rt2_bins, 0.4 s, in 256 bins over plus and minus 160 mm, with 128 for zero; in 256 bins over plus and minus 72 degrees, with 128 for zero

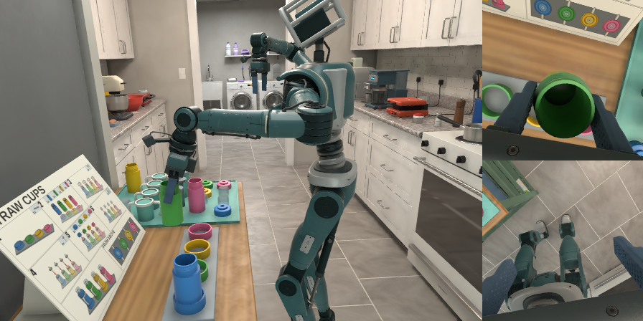R 316 -156 371, 0 0 -100, 0 -100 0, 110. L 295 609 179, 28 14 -95, 42 -91 0, 57. Base. Camera -205 1281 522, 38 -87 -30, -92 -39 -3

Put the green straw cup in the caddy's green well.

0 128 128 128 128 128 128 0 71 170 112 128 128 128 159 128 128 128
